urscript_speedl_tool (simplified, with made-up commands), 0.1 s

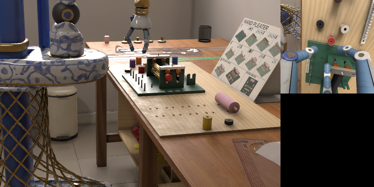R 8 406 2033, -2 100 0, 100 2 -7, 53, tips 0 -34 146, 30 17 147, -30 17 147. Base. Camera 1338, 1 29 96, 100 -2 0

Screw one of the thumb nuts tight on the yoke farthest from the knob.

speedl(in_tool([0.104, -0.081, 0.082, 0.02, -0.04, -1.68]), a=5)
rq_move(160)
set_thumb([0.000, 0.000, 0.000])
set_index([0.000, 0.000, 0.000])
set_middle([0.000, 0.000, 0.000])
set_base([0.000, 0.000, 0.00])
